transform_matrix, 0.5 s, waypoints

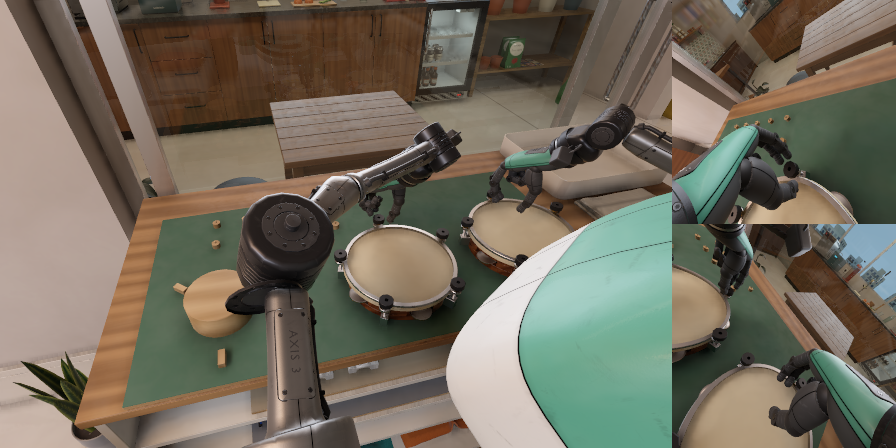R 629 -269 122, -1 0 -100, 90 43 -1, 36, tips 15 21 124, 24 73 126, 7 72 125, -10 40 66, -22 39 60. L 684 -6 97, -1 0 -100, -81 -58 0, 30, tips 15 -24 124, 24 -69 125, 6 -69 126, -10 -40 66, -21 -39 60. Base. Camera 112 214 569, 75 -16 -64, -22 -98 -1
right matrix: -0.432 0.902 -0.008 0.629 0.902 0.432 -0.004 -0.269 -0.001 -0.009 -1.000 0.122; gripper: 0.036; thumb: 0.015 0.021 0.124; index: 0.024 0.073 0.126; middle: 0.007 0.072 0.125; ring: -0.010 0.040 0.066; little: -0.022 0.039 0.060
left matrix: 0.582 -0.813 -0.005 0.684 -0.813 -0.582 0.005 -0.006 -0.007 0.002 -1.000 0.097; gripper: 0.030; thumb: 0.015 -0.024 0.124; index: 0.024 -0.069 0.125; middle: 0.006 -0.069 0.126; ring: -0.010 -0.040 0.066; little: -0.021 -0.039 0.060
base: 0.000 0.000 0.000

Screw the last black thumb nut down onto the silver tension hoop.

right matrix: -0.432 0.902 -0.008 0.629 0.902 0.432 -0.005 -0.269 -0.001 -0.010 -1.000 0.121; thumb: 0.015 0.021 0.125; ring: -0.010 0.040 0.065
left matrix: 0.335 -0.942 0.001 0.686 -0.942 -0.335 0.000 -0.005 0.000 -0.001 -1.000 0.083; gripper: 0.005; thumb: 0.016 -0.038 0.123; index: 0.023 -0.061 0.124; middle: 0.006 -0.060 0.124; ring: -0.010 -0.040 0.063; little: -0.021 -0.039 0.056
base: 0.000 0.001 0.000
